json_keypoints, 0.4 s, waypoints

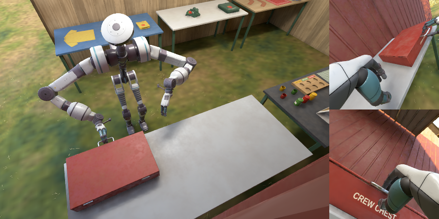R 615 -352 98, 90 0 -44, 44 0 90, 33, tips 21 33 153, 28 87 154, 7 87 155. L 595 182 191, 16 -10 -98, -82 53 -19, 44, tips 22 -26 153, 30 -90 155, 6 -90 155. Base. Camera 1424 -182 1369, -57 25 -78, 40 92 0
{"right": {"points": [507.4, -352.1, 151.2, 603.1, -351.7, 74.0, 626.8, -351.7, 121.8], "thumb": [21.4, 33.2, 152.9], "index": [28.1, 86.8, 154.2], "middle": [7.2, 87.0, 154.7]}, "left": {"points": [575.2, 194.9, 309.2, 568.4, 199.2, 185.3, 620.8, 165.4, 197.6], "thumb": [21.8, -25.8, 153.4], "index": [30.3, -89.6, 154.7], "middle": [5.7, -89.9, 154.7]}, "base": [0.0, 0.0, 0.000]}

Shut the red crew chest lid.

{"right": {"points": [498.2, -351.7, 155.6, 592.9, -351.2, 76.5, 618.5, -351.2, 128.2], "thumb": [21.3, 28.6, 152.9], "index": [29.2, 86.9, 154.2], "middle": [5.8, 87.5, 154.2]}, "left": {"points": [575.2, 194.7, 309.3, 566.9, 200.1, 185.1, 622.2, 164.3, 198.1], "thumb": [21.8, -23.7, 153.4], "index": [29.3, -91.6, 154.7], "middle": [5.7, -91.8, 154.7]}}
